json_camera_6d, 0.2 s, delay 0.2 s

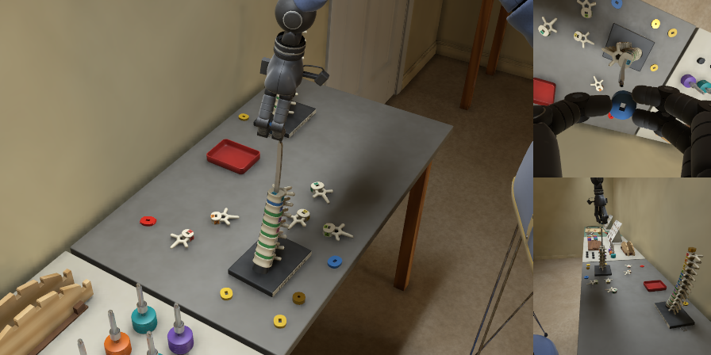R 19 -104 1418, -13 77 62, -27 58 -77, 22, tips 0 -23 159, 15 20 160, -15 23 160. Base. Camera 1183, 0 -78 -62
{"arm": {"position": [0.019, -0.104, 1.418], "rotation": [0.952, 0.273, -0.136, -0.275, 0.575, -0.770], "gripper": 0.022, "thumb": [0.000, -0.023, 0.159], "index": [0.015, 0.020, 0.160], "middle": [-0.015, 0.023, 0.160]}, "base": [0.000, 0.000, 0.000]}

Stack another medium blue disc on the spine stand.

{"arm": {"position": [0.033, -0.096, 1.419], "rotation": [0.929, 0.293, -0.225, -0.361, 0.586, -0.725], "gripper": 0.007, "thumb": [0.000, -0.019, 0.157], "index": [0.015, 0.019, 0.160], "middle": [-0.015, 0.017, 0.158]}, "base": [0.000, 0.000, -0.001]}
